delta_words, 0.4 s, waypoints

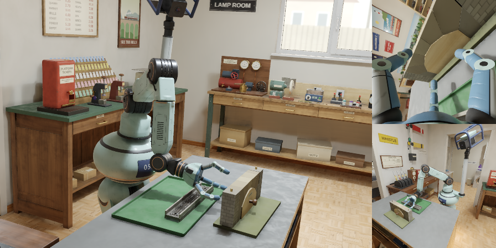R 165 529 1351, 92 19 -35, -17 98 9, 95, tips 0 -56 147, 48 28 147, -48 28 147. Base. Camera 615, 1 22 98, 100 -6 0

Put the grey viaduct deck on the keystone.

R left 38 up 7 away 4 tipaway 6 ccw 24 tipleft 15 open 4t500499500i501501500m498501500 B500500500
